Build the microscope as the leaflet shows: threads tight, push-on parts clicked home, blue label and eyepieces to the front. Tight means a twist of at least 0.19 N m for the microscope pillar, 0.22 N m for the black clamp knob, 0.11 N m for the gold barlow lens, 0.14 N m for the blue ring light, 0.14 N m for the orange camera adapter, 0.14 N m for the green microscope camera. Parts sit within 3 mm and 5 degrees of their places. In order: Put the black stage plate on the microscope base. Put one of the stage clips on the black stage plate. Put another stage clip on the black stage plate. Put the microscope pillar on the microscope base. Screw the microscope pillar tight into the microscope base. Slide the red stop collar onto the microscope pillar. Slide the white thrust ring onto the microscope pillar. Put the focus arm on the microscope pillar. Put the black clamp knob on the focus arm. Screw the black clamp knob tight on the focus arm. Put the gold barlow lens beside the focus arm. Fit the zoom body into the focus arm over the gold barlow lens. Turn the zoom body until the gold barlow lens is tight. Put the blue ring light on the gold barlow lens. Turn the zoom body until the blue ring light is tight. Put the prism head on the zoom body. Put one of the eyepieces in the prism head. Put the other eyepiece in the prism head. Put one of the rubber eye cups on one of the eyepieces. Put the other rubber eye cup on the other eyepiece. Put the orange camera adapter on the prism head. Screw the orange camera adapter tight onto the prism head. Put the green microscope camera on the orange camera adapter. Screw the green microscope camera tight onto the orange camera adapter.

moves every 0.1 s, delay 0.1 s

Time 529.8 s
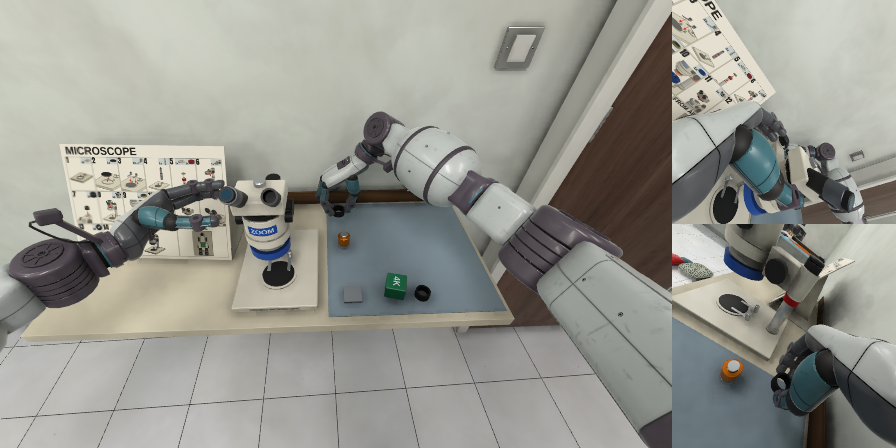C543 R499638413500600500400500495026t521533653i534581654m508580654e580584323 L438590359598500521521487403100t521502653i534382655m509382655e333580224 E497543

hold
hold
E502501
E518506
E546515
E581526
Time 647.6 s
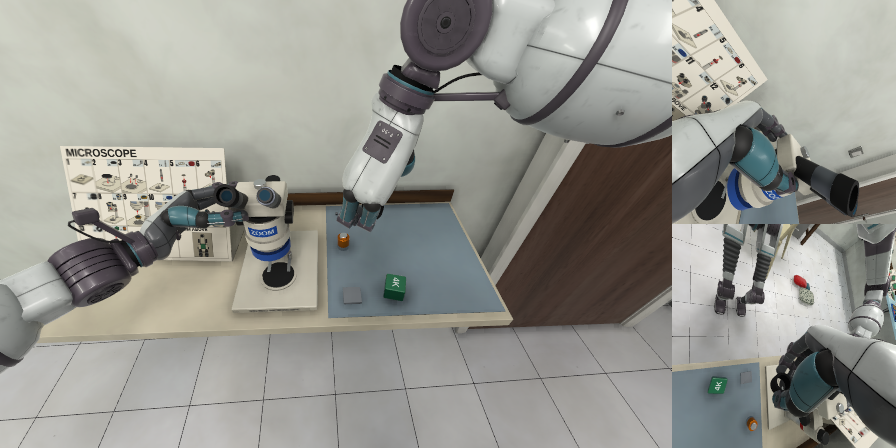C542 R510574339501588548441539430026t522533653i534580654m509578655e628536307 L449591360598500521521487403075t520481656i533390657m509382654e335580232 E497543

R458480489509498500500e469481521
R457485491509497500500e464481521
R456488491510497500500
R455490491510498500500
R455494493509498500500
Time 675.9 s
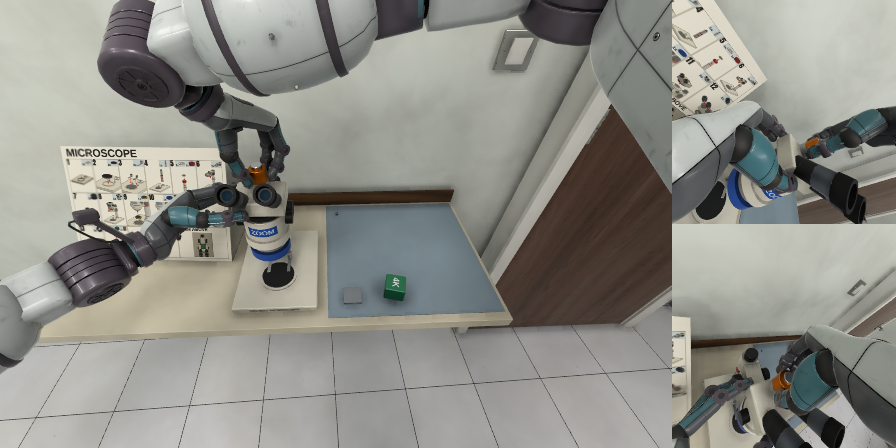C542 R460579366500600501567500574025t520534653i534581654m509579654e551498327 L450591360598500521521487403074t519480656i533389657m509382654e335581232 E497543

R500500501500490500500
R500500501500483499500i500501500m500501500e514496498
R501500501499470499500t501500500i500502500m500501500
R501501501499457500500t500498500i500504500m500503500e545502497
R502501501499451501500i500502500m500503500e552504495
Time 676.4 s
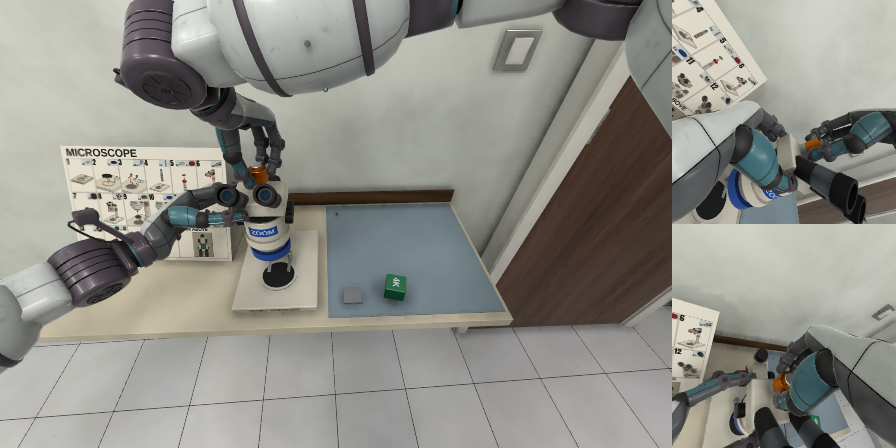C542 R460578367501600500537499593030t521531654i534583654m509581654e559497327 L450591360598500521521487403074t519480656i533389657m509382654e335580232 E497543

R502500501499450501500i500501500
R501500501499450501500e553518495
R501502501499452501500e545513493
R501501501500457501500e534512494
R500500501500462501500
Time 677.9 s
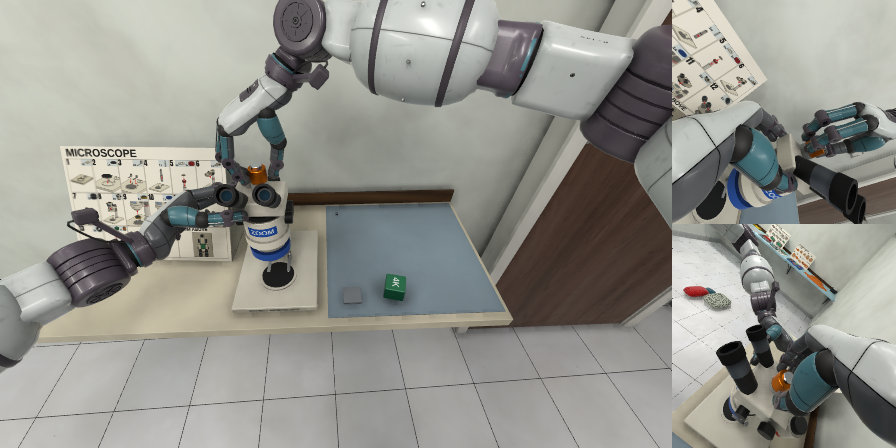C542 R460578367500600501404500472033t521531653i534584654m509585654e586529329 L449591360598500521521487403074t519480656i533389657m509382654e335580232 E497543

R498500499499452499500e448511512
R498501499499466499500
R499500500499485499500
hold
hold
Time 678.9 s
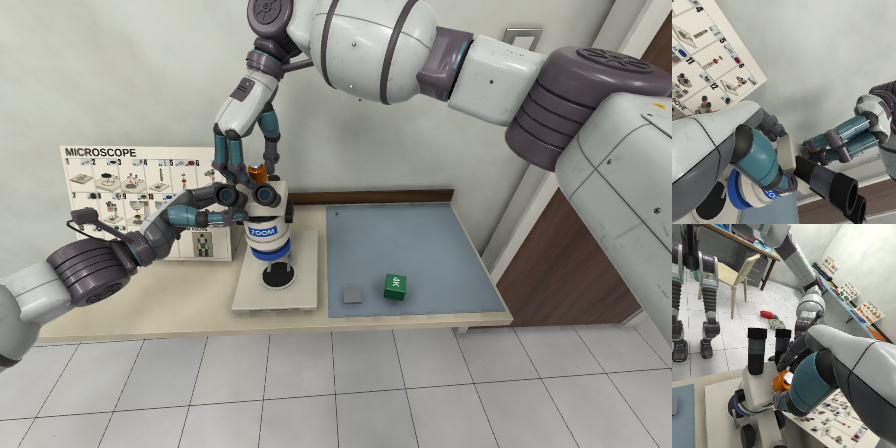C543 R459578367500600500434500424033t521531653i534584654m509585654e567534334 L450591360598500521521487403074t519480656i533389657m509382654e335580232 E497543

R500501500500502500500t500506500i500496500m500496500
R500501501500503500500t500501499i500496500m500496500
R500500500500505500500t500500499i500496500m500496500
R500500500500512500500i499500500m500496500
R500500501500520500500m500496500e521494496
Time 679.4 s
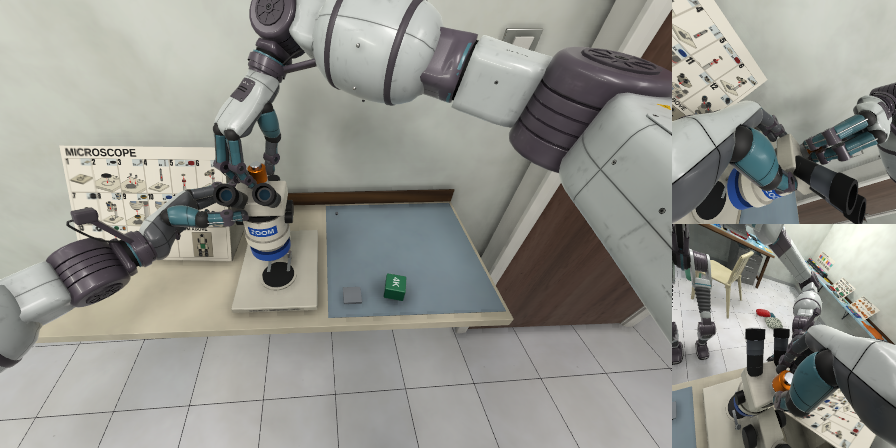C543 R459578367500600500429500429028t521531653i534580655m509580654e569534333 L450591360598500521521487403074t519480656i533389657m509382654e335580232 E497543

R501501502500532500500t501503500i499498500m500499500
R501501502500543501500t501509499i500495499m500498499e543485489
R502500501501545501500t502514497i499492498m500495497
R501499501501542502500t502515496i499492497m500494497
R500499501501538502500t502515496i499490497m500492497e525469487
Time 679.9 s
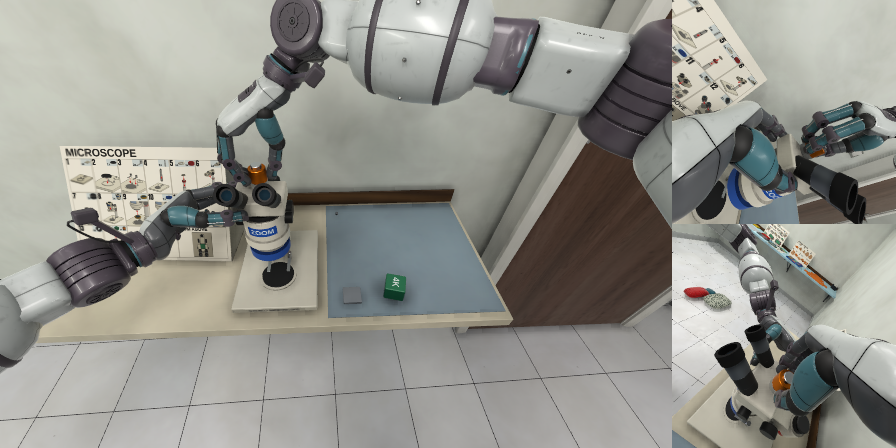C542 R459578367502600500401502489025t521534653i534581655m509579654e585528329 L449591360598500521521487403074t519480656i533389657m509382654e335580232 E497543

R501499501501535502500i499490498m500493498
R500499501501534501500
R500499501501533501500e502463490
R500499501501533501500
R500499501501533500500e493478496
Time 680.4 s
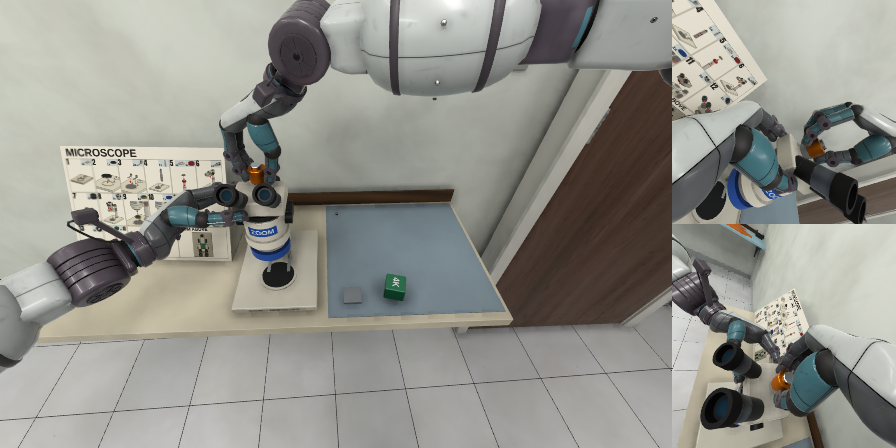C542 R460578367500600500414500551025t521533653i534580655m509578654e592510324 L449591360598500521521487403074t519480656i533389657m509382654e335580232 E497543

R500499501501535500500
R500499501501537500500
R499499500501539500500e472481502
R499499500500544500500e463480503
R499499500500548499500e452480504
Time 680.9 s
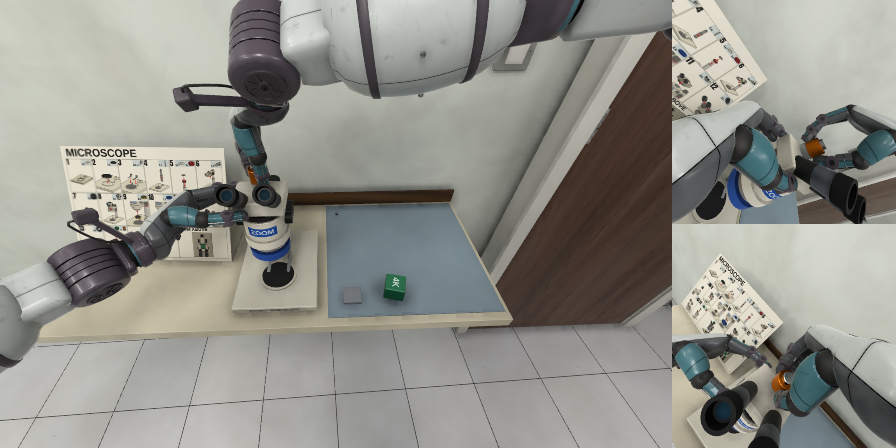C542 R460579367499600500466500594025t520533653i534579655m509577654e584500323 L449591360598500521521487403074t519480656i533389657m509382654e335580232 E497543

R499499500500549499500t504516497m499495498e447484504
R498499500501550499500e444487503
R498499500500550498500
R498499500500545498500e449500503
R498499500500529498500
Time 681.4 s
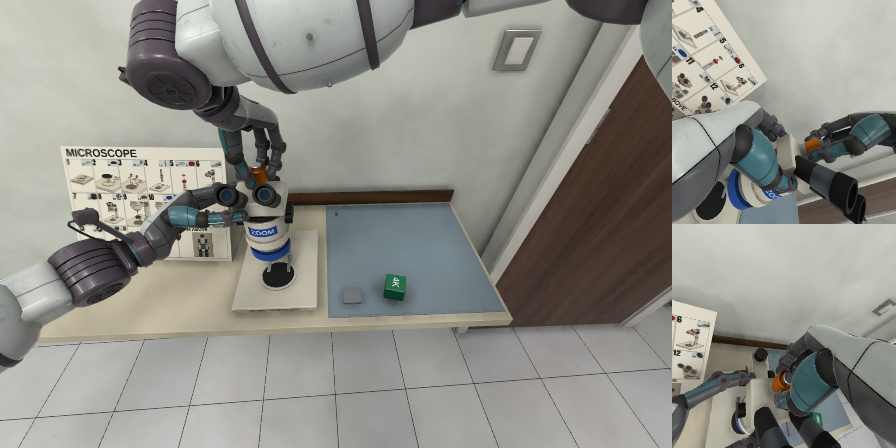C542 R460579367498600500554501584025t520533653i534579655m508577654e558494325 L449591360598500521521487403074t519480656i533389657m509382654e335580232 E497543

hold
R500499500499502499500
hold
hold
hold
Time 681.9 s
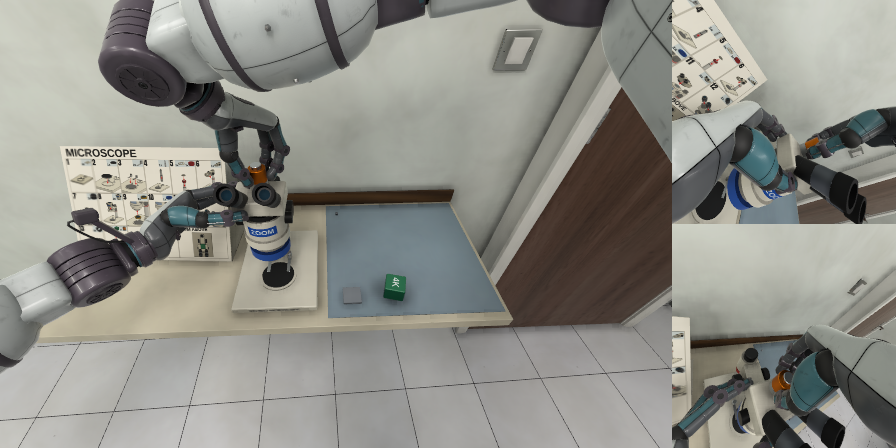C543 R460578367500600500567500574025t520533653i534579655m508578654e550494326 L449591360598500521521487403074t519480656i533389657m509382654e335580232 E497543

R499499501500498500500t503508499i499496499m500497499
R499499501500496500500t500499500i500499500m500499500
R500500501499491500500i500501500m500501500
R500500501499484499500
R500501501499470499500t501500500i500502500m500501500e528496497
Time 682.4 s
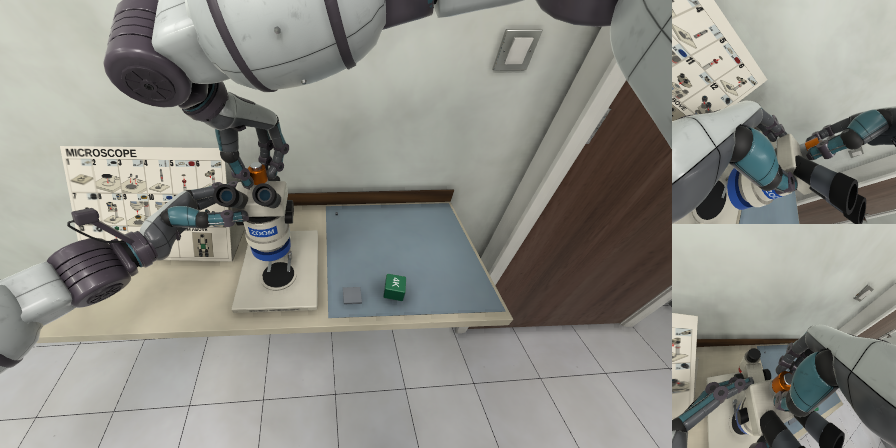C542 R460578367500600500560500580028t519531654i534580655m508578654e552494326 L450591360598500521521487403074t519480656i533389657m509382654e335580232 E497543

R500501501500457500500i500502500m500502500
R501500501500450501500t500497500i500504500m500504500e554506496
R502500501499449501500
R501500501499450501500t499497499e553517496
R500501501499452501500t500500499i500502500m500502500e544513494
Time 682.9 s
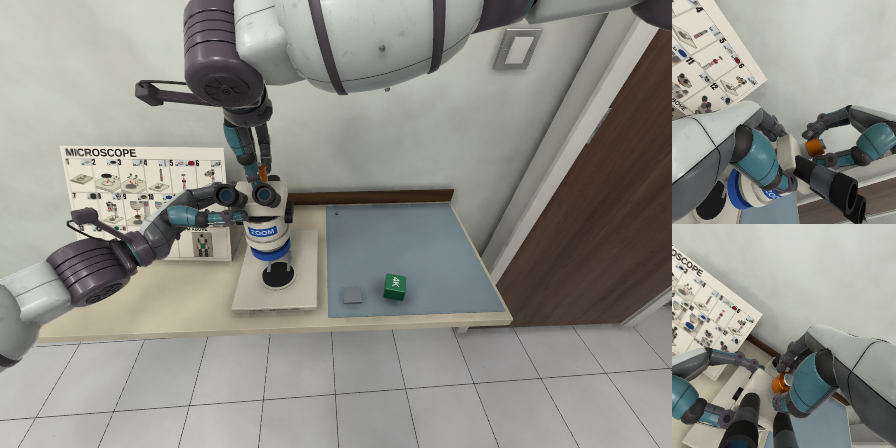C542 R460578367501600500482500598035t520528654i534584655m508583655e573496324 L449591360598500521521487403074t519480656i533389657m509382654e335580232 E497543

R500501501500457501500t501502500i500501500e535511494
R501501501499462501500t501503501
R501500502499465501500m501501500e521522501
R500501502498466502500t501502500i500499500
R500500501498467501500
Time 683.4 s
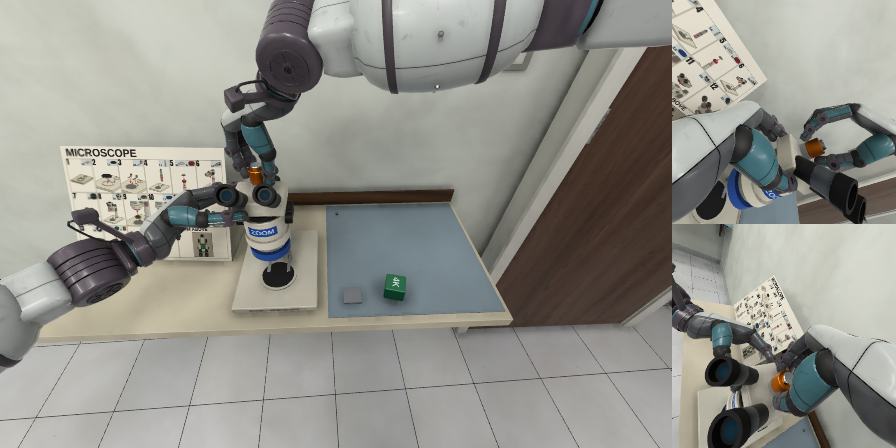C543 R460578367501600501420500560034t521530654i534585655m509585655e589503322 L449591360598500521521487403074t518480656i533389657m509382654e335580232 E497543

R500501501499467501500e505532507
R499501500499467501500
R499501500498466500500
R499502500498464500500e483534512
R499501500498460500500
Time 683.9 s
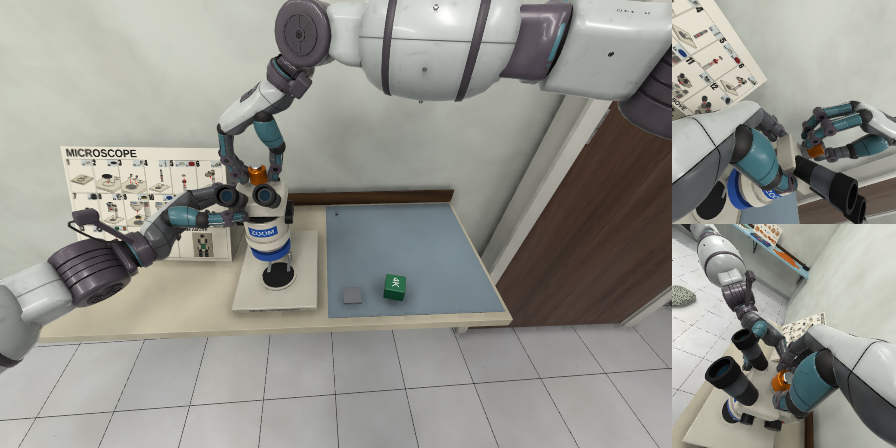C542 R460578367500600501400500502033t521531653i534585655m509585655e591521327 L449591360598500521521487403074t519480656i533389657m509382654e335580232 E497543

R499501500499456500500
R499501499499453499500e456521513
R499501499499453499500
R498500499498467499500e460504508
R498501500498485499500
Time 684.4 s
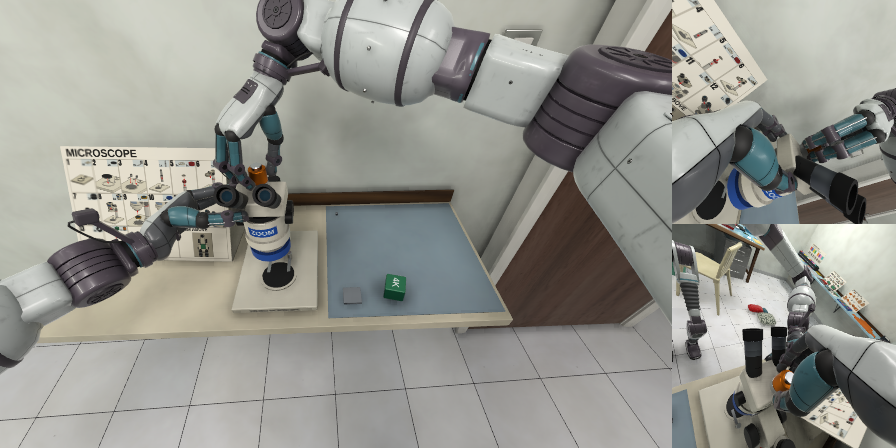C543 R459578367499600501429500429033t521531653i534585655m509585655e573534333 L450591360598500521521487403074t519480656i533389657m509382654e335580232 E497543

R500500500
hold
hold
hold
R500500500500501500500t500503500i499495500m500497500
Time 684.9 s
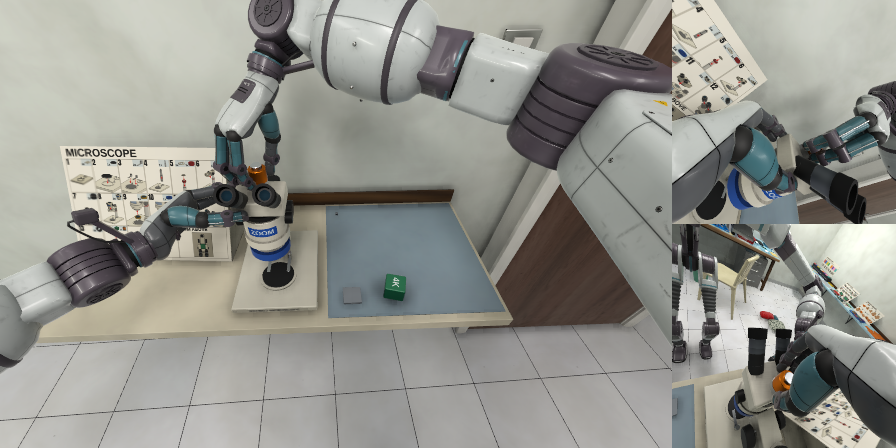C543 R459578367500600500434500425033t521531653i534585655m509585655e567534334 L449591360598500521521487403074t519480656i533389657m509382654e335580232 E497543

R500500500500502500500t500505500i499493500m500495500
R500500501500503500500t500501500i500493500m500495500
R500500501500505500500i500498499m500495500
R500500501500511500500m500495500
R500501501500520500500t500503499i499496499m500499499
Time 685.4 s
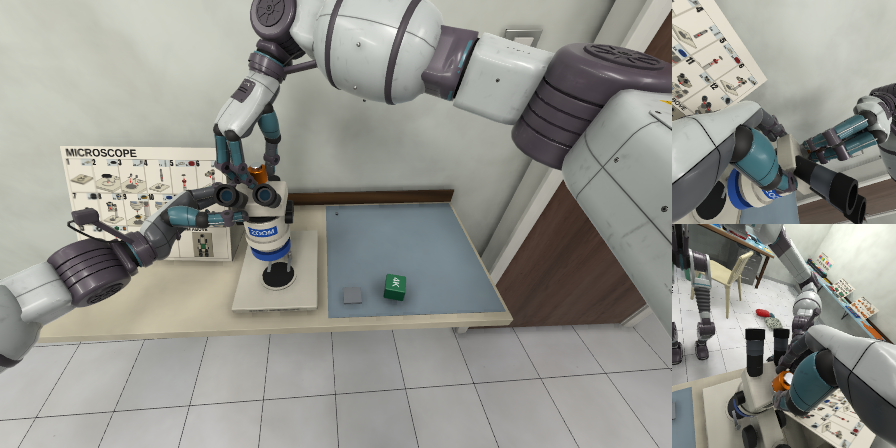C542 R459578367500600500429500429028t521531654i534580655m509580655e569534333 L450591360598500521521487403074t519480656i533389657m509382654e335580232 E497543

R501501501500533500500t501509498i499493499m499498498e535489492
R502500502500543500500t502515497i499491498m499496498
R502499501501544501500t502517496i499489497m499493498
R501500501501542502500e534472487
R501500501501539502500
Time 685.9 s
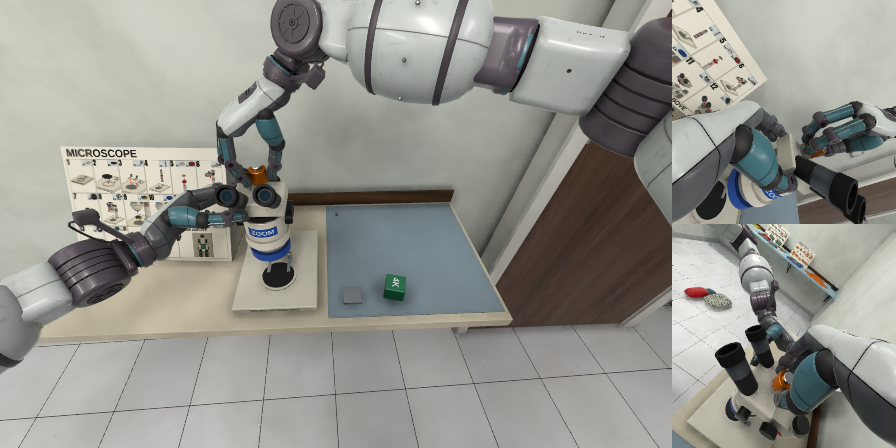C542 R459579367501600500401501488024t520534653i535579655m508578654e585527329 L449591360598500521521487403074t519480656i533389657m509382654e335581232 E497543

R501500501501535501500m500495498
R501500501501533501500e506462489
R500499502501532501500
R500499501501532501500
R501500501501532500500e494484497
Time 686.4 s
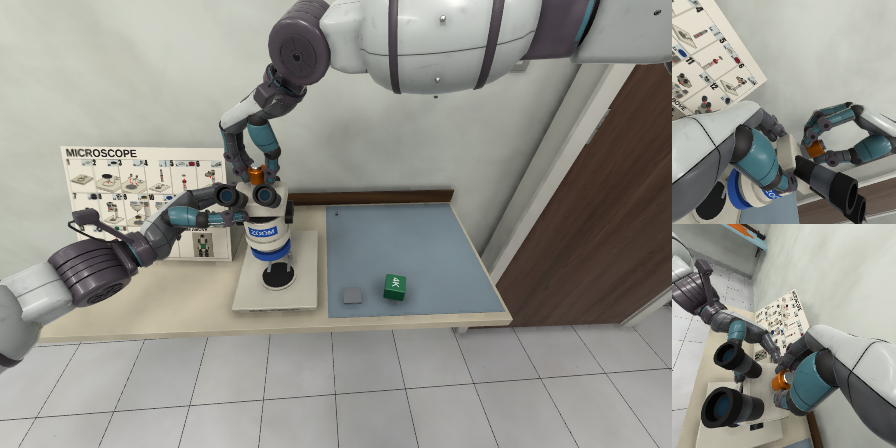C542 R460579367500600500413500550024t520534653i535579655m508577654e591508323 L449591360598500521521487403074t519480656i533389657m509382654e335581232 E497543

R500500501501533500500e491500503
R500500501500536500500
R500500501500539500500
R499500500501543500500e466480503
R499500500501547499500
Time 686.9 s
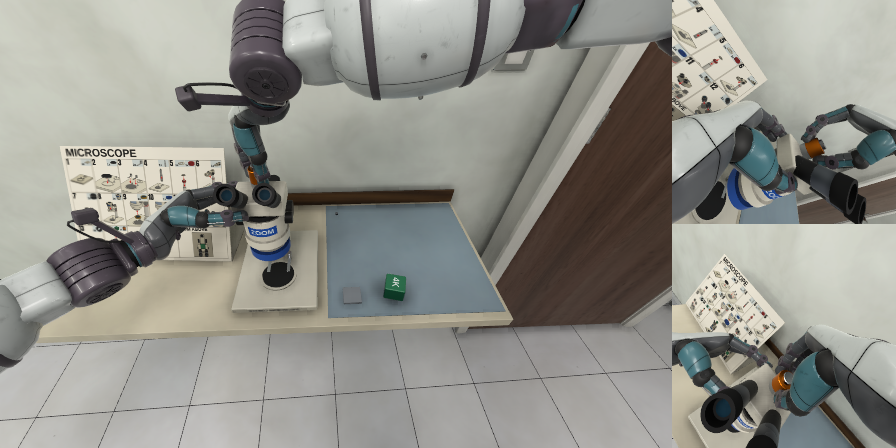C542 R460578367499600499464501593024t520533653i535578655m508577654e585503324 L449591360598500521521487403074t519480656i533389657m509382654e335580232 E497543

R499499500500549499500t504516496i497489497e449482504
R499499500500549499500
R499499500500549498500e445494504
R499500499500548498500e447498503
R499499499500533498500
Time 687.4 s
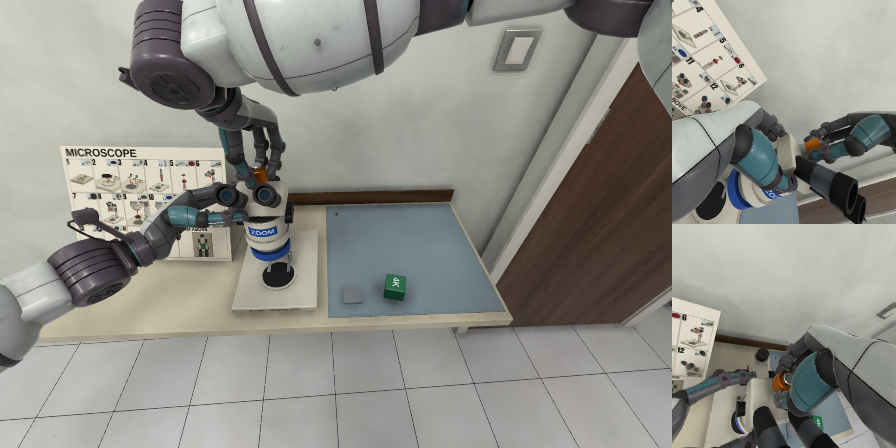C542 R460579367498600500551501586024t520533653i534578655m508577654e560496326 L450591360598500521521487403074t519480656i533389657m509382654e335580232 E497543

R499499500500514498500
hold
hold
hold
R499500500499498500500t504514497i498491497m500497499
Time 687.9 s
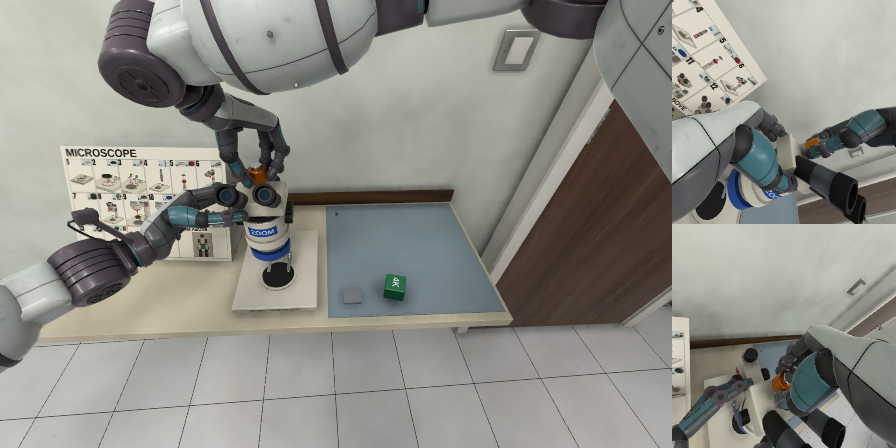C542 R460579367500600501568500574024t520533653i534578655m508577654e551497327 L449591360598500521521487403074t519480656i533389657m509382654e335580232 E497543

R499499500499495500500t502506499i499496499m500499500
R500499501499490500500t500499500i501500500m500501500
R500500501499484500500i500501500
R500500501500470500500e529496497
R500500501500457500500t500500499m500501500
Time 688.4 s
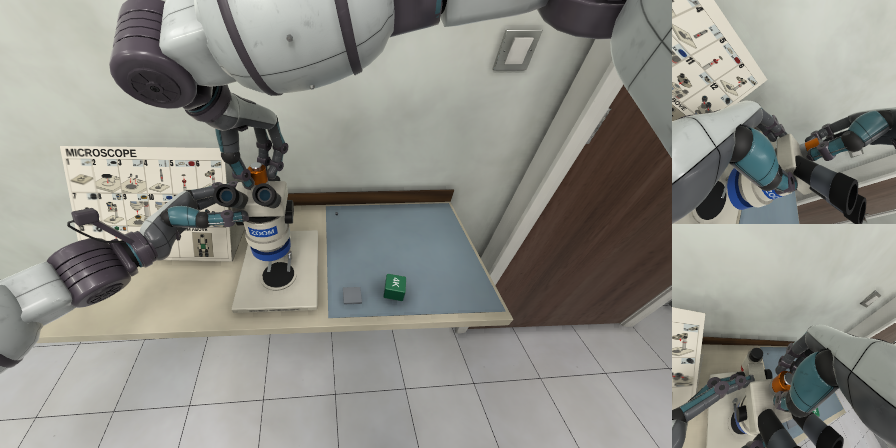C543 R460578367500600500552500586028t520531653i534580656m508579654e555497326 L450591360598500521521487403074t519480656i533389657m509382654e335580232 E497543

R501500501500451500500t500498500i500502500m500502500e552506496
R502501502499449500500t499497500i500504500m500504500e554511495
R501501501499450501500t499497500
R500501501499452501500m500502500e544514494
R500501501499457501500t501501500i500502500m500501500e533510494
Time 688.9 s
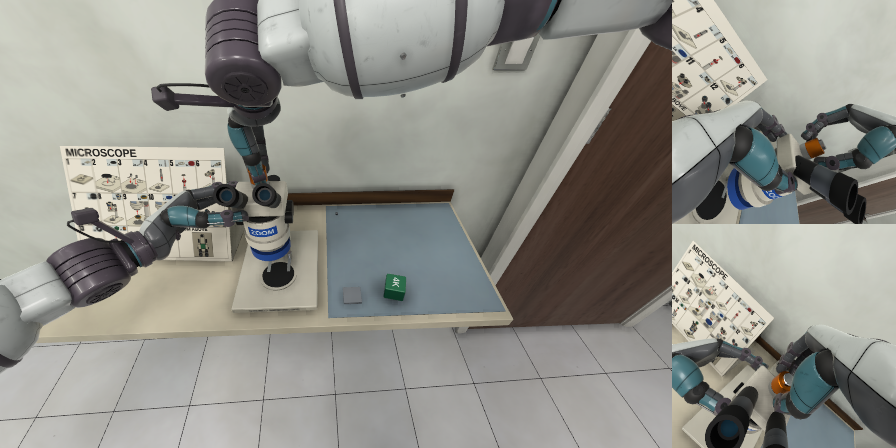C542 R460578367501600500465500594035t520528653i534584655m508583654e579500324 L449591360598500521521487403074t519480656i533389657m509382654e335580232 E497543

R500500501499462502500t501503500i500502499m501501500
R500501501499464502500t501504500i500501499e520521500
R500501501499466501500m500501500
R500501501498467501500t501501500m500501500
R499501500498467501500
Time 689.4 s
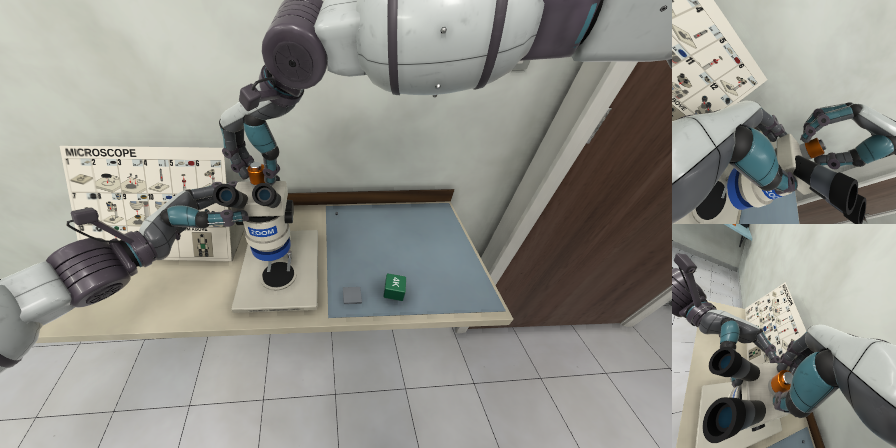C542 R460578367501600501413500550033t521531653i534585654m509584654e591507323 L449591360598500521521487403074t518480656i533389657m509382654e335580232 E497543

R499501500498466501500e497534509
R499501500498466501500
R499501500499465500500
R499502500499460500500e473530513
R499501500498456499500
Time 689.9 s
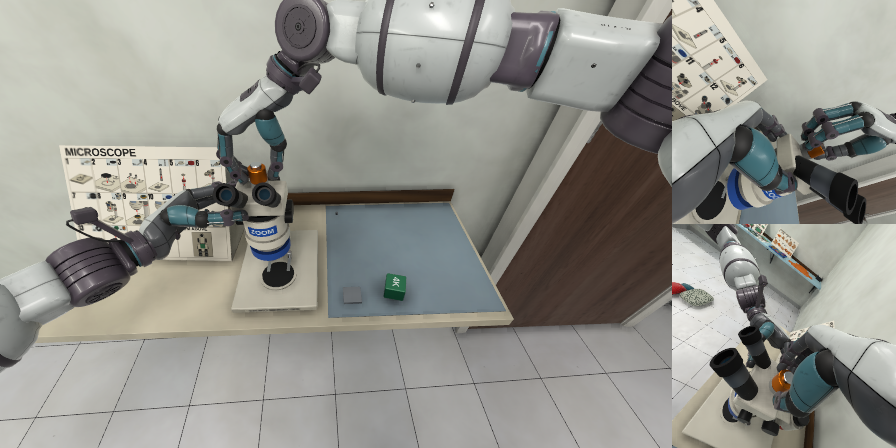C543 R460578367500600502401500488033t521531653i534585654m509585654e589525328 L449590360598500521521487403074t518480656i533389657m509382654e335580232 E497543

R498501499498453499500e454518513
R498501499499453499500
R498500499499467499500
R498501499498485499500
hold
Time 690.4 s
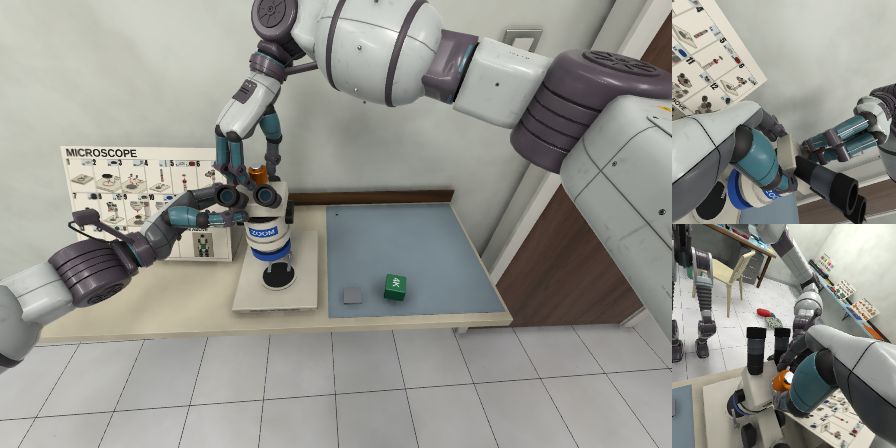C543 R460579367499600501433500425033t521531653i534585654m509585654e570535333 L450591360598500521521487403074t519480656i533389657m509382654e335581232 E497543

hold
hold
R500500500
Rt500501500i500499500m500499500
R500500500500501500500t500504500i500496500m500496500
R500500500500502500500t500505500i500495500m500495500
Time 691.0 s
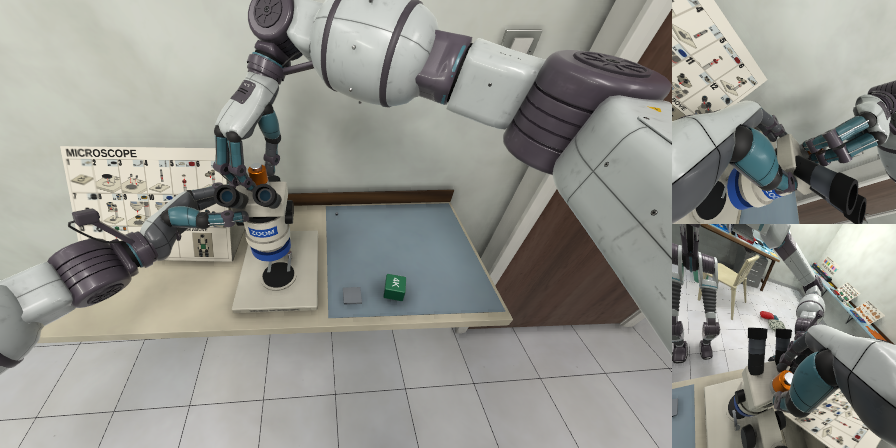C543 R459579367500600500434500425033t521531653i534585654m509585654e567535334 L450591360598500521521487403074t518480656i533389657m509382654e335581232 E497543

R500500501500503500500t500499500i500495500m500495500
R500500501500504500500i500495500m500495500
R500500500500510500500t501503500i499499500m500499500e512496498
R500501501500517500500t501510498i499497499m500498498
R501501502500530500500t502516496i499495498m500495497e532491493
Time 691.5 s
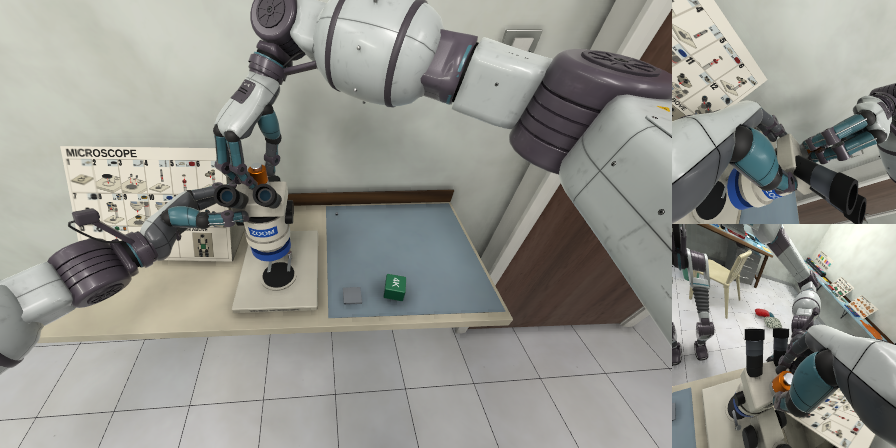C543 R459578367500600500428500431028t521531653i534579655m509579655e570534333 L450591360598500521521487403074t519480656i533389657m509382654e335581232 E497543

R501501502500542500500t502517496i499493498m500494497
R501500501501545501500m499493498e543480487
R501500501501542502500
R500500501501539502500t501514497e526469487
R500500502501536501500i499492498
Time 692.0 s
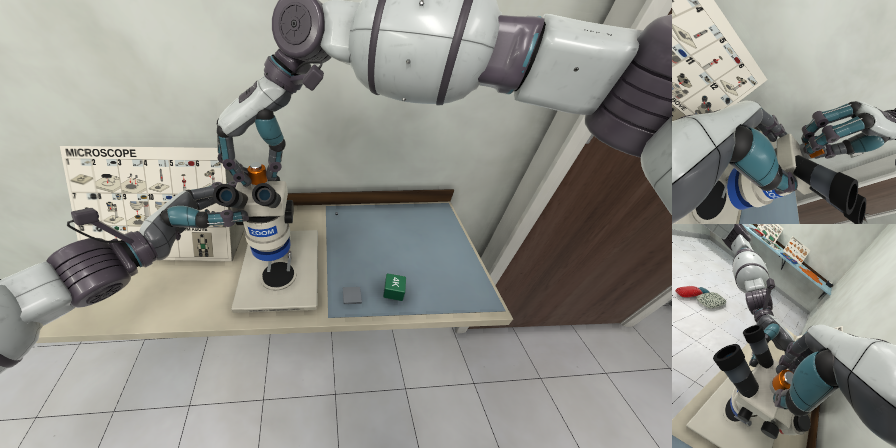C542 R459578367501600500400501493025t521534653i534580655m509579654e588525328 L449591360598500521521487403074t518480656i533389657m509382654e335580232 E497543

R500500502501534501500
R500500502501533501500e502463490
R500500502501532501500
R500500501501532500500e494483497
R500500501501533500500t500515496m500496498e493501503
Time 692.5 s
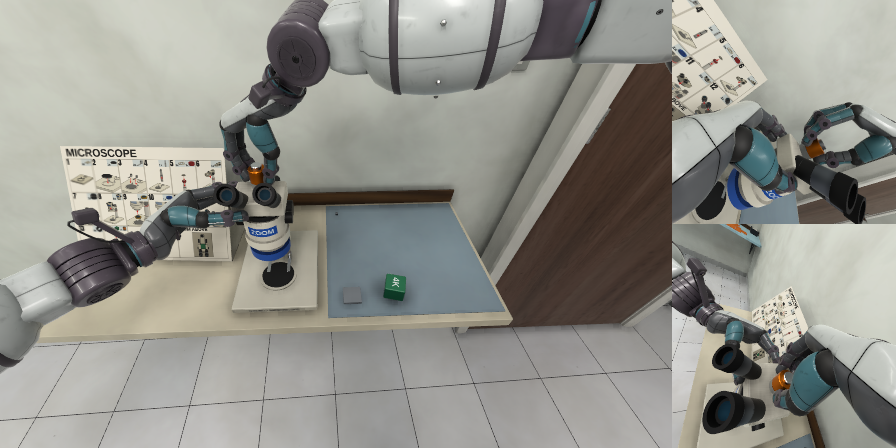C542 R460579367500600499416500554025t522533653i534580654m508578654e591507323 L449591360598500521521487403074t518480656i533389657m509382654e335580232 E497543

R501500501501536500500
R500500501501539500500
R499500501500543500500e466482504
R499500501500546500500
R500500501501549499500e450484505
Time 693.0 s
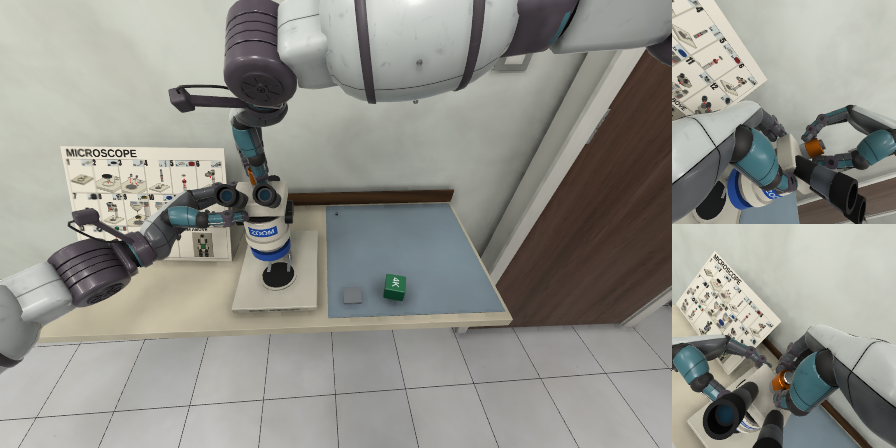C542 R460579367499600499470500595025t521533653i534579655m508578654e582503325 L449591360598500521521487403074t518480656i533389657m509382654e335581232 E497543

R500500500500550498500
R499500500500549498500e445492504
R499500500500548498500
R500500499500535498500
R500500500499516498500
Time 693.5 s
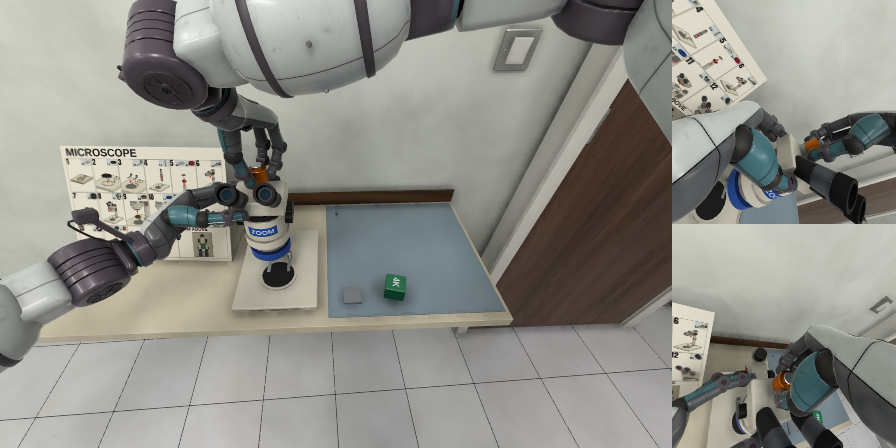C542 R460579367498600500556501583025t520533653i534579654m508578654e556498327 L450591360598500521521487403074t518480656i533389657m509382654e335580232 E497543

hold
hold
hold
R500500500500498500500t502510498i499496499m500497499
R500500500500496500500t500502500i500499500m500499500
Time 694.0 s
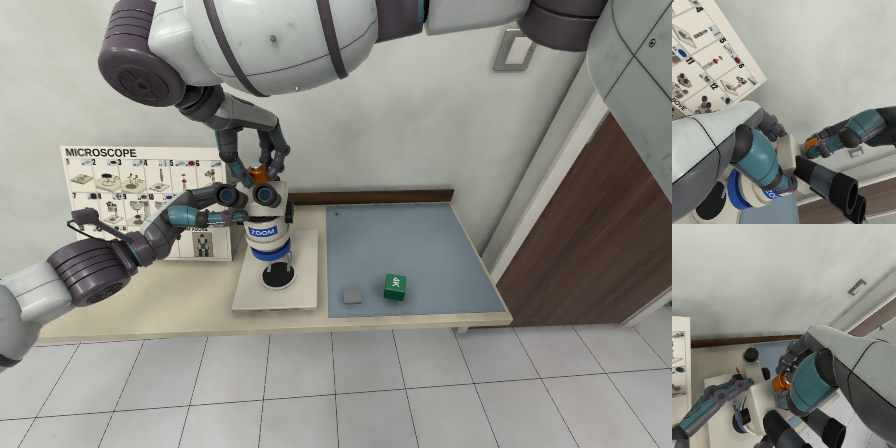C542 R460579367500600500568500574025t519533653i534579654m508578654e552499328 L450591360598500521521487403074t518480656i533389657m509382654e335580232 E497543

R501500500499491499500t500499500i500501500m500501500e507495498
R500500501499483499500
R500500501499470500500t500500499i500501500m500501500
R501501501499457500500t500500499i500501500m500502500e546502497
R502501501499450500500t500498500i500503500m500503500e553504495
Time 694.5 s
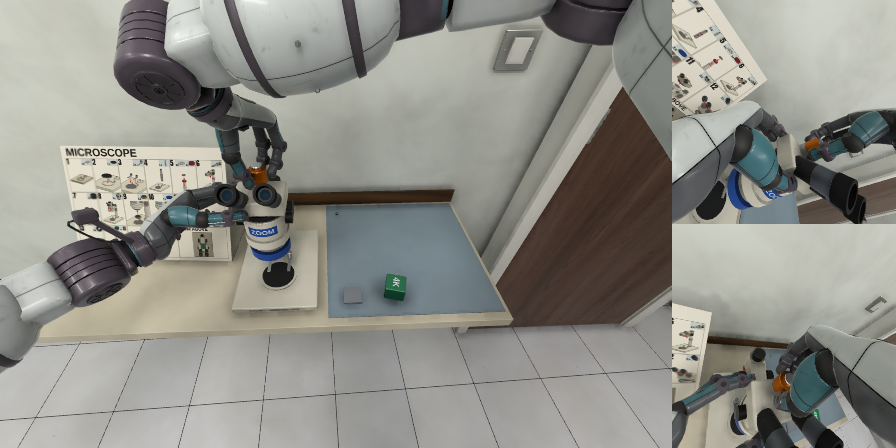C542 R460578367501600500545500589028t520531653i534580655m508580654e559498327 L450591360598500521521487403074t518480656i533389657m509382654e335580232 E497543

R501500501499449501500m500502500
R500501501499450501500t499499500e552518495
R501502501499452501500e544513493
R500500501500457501500t501501500i500501500m500501500e536510493
R500500501499462502500t501502500m501502500
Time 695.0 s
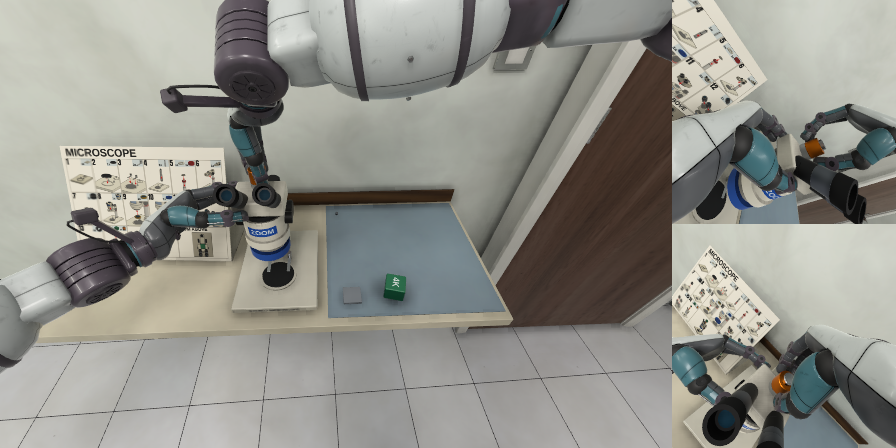C543 R460579367502600500457501590033t519529653i534583655m508582654e583502324 L449591360598500521521487403074t518480656i533389657m509382654e335580232 E497543

R500501501498464502500t502502500i499501500e521519499
R500501501499466501500
R500500501499467501500
R499502500498467501500e505541508
R499501500498466501500
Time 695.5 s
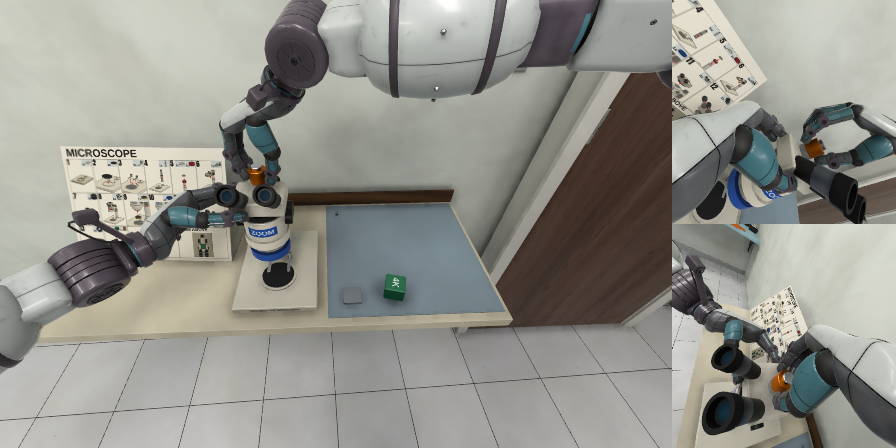C542 R460579367501600501410501544033t521531653i533584655m509584654e592512324 L449591360598500521521487403074t518480656i533389657m509382654e335581232 E497543

R500502500499464500500
R499500500499462500500
R498501500498459500500e472529512
R498501500498456500500
R498501499499453500500e455516512
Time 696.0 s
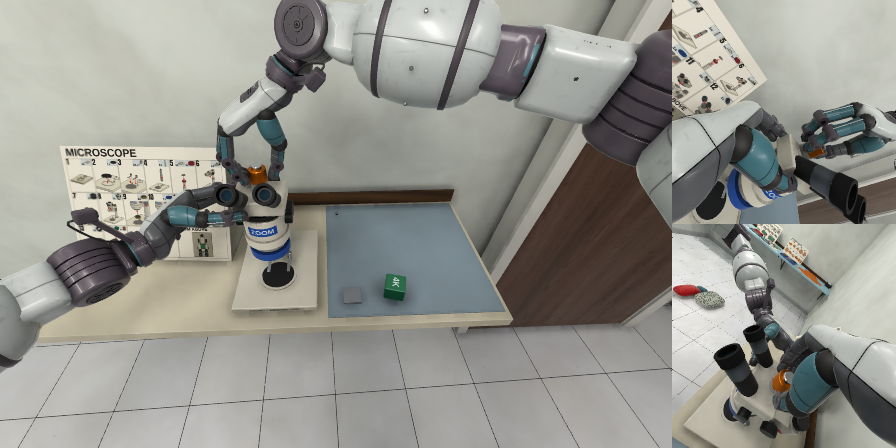C542 R460578367500600501402500478033t521531653i533584655m509584654e585531330 L449591360598500521521487403074t518480656i533389657m509382654e335580232 E497543

R499500499499453499500
R499499499499468499500
R498501499499486499500
hold
hold
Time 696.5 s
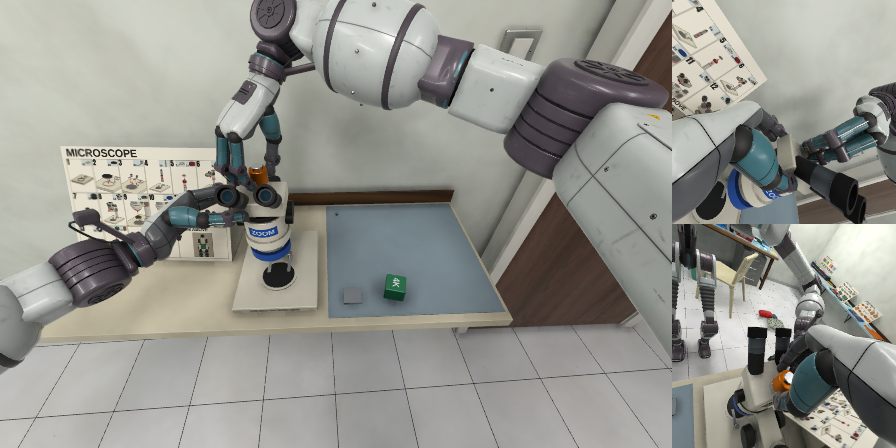C543 R459579367499600501434500425033t521531653i533584655m509584654e568537334 L450591360598500521521487403074t518480656i533389657m509382654e335581232 E497543

hold
hold
hold
R500500500499501500500t500499500i500499500
R500501500499502500500i500495500m500496500
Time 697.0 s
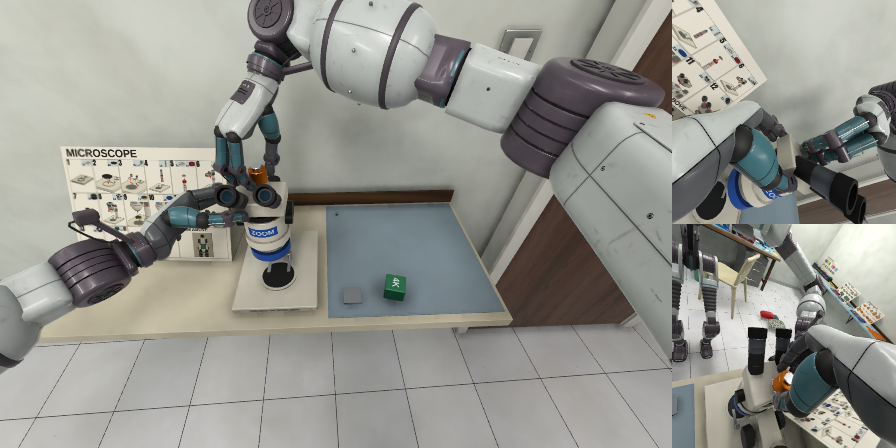C543 R459579367500600501435500424033t521531653i533584655m509584654e567537334 L450591360598500521521487403074t518480656i533389657m509382654e335581232 E497543

R500501501500503500500
R500500501500505500500i500495500m500496500e506496499
R501500501500512500500i500499500m500496501e514495498
R501500501500520500500m500496501
R501501501501532500500i500498499m499500500
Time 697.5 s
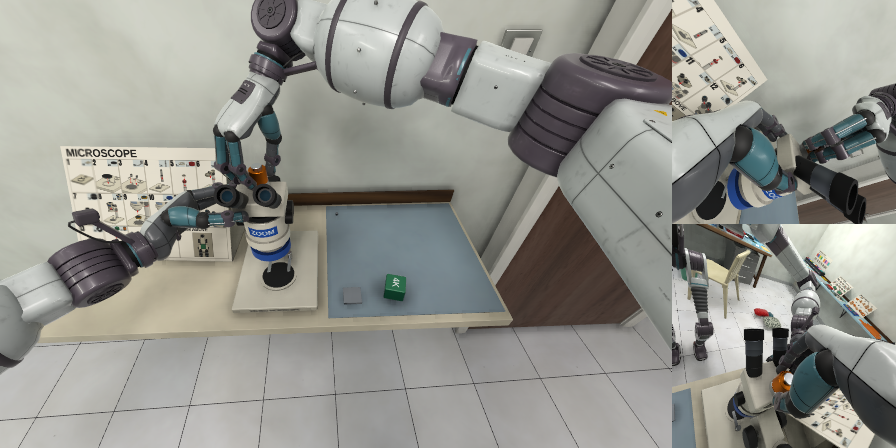C543 R459579367500600500427500432029t521530653i534580655m509580654e570536333 L450591360598500521521487403074t518480656i533389657m509382654e335581232 E497543

R501500502501543500500t501508499i499495499m499497498e543485489
R502500502500545501500t502516497i499491498m499494497
R501499502501542502500t502520495i498488497m500491496e535475487
R501500501501539502500m500491496
R501500501501536502500t502519495i498486496m500490496e517467489
